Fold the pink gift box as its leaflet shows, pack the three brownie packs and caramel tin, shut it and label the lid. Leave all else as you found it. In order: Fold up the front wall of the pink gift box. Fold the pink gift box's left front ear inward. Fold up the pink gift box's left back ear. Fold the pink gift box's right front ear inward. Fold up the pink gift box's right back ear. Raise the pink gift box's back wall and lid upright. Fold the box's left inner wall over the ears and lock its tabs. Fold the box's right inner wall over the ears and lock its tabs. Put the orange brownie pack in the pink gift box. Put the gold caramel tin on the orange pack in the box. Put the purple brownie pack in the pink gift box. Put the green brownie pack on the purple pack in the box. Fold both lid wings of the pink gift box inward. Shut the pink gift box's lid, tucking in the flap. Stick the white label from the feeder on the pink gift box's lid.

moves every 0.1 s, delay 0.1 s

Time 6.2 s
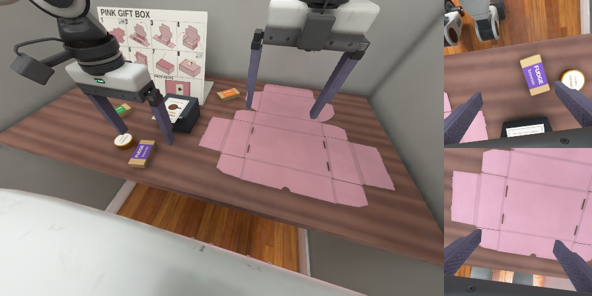C552 R534553321500600500596500473128e591498274 L453572319500600500404500527128e388491283 E515552

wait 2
L500500502501500500500
L500499505502500499500
L499497508504500498500
L499496511506500498500e495500493
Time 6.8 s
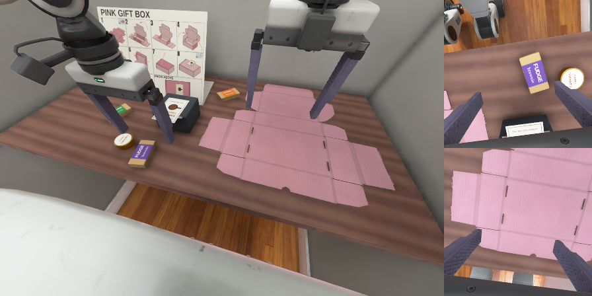C552 R534553321500600500596500473128e591498274 L452571322501600503404500527128e387492282 E515552

L499495514507501497500e496499491
L499493517509501497500e494500490
L499491520510501496500e492502489
L498489522512501495500e491503488
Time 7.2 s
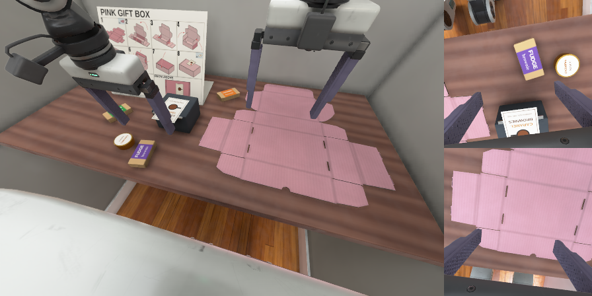C552 R534553321500600500596500473128e591498274 L452568329507599516404502529128e384492278 E515552

L498486525513501495500e490504487
L498483526514502495500e490505486
L499481528516503495500e489507485
L499477529518503494500e488509485
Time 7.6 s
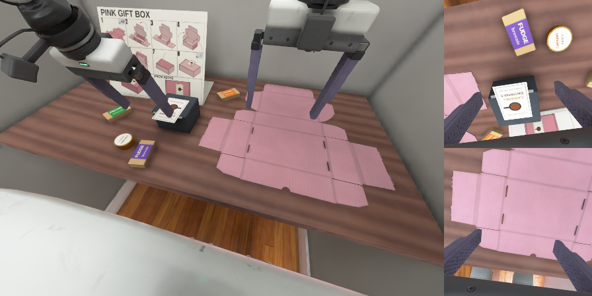C552 R534553321500600500596500473128e591498274 L451561340515592536405503532128e379495272 E515552

L499474528519504494500e488510484
L500470528520505495500e488512485
L501466527521505495500e488514486
L502462525522506494500e488517486
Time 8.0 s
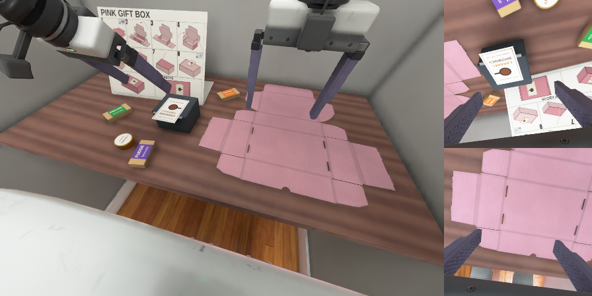C552 R534553321500600500596500473128e591498274 L451548352526576560408501539128e374500266 E515552

L503459522523507495500e489517487
L505455520524508496500e490518489
L508451516525509496500e490520491
L510448511526509496500e490523493
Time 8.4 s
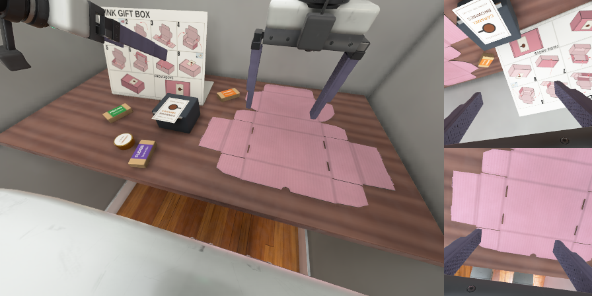C552 R534553321499600500596500473128e591498274 L454528361540549578413492549128e369508261 E515552

L511443507529510498500e491523495
L511435503534511501500e493523497
L511428498539511504500e494523500
L513426489542511507500e495523503
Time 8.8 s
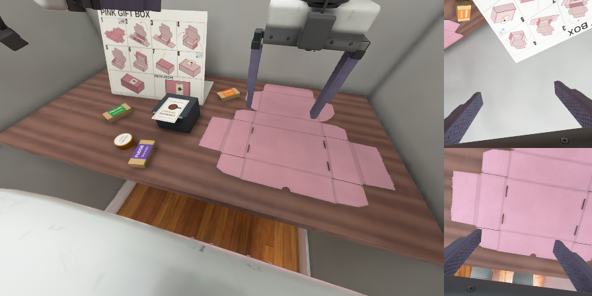C552 R534553321500600500596500473128e591498274 L458501362553507584422465552128e366517260 E515552

L516429478543511509500e496523506
L519435466544511511500e499522510
L523443457544510513500
L527454449545510514500
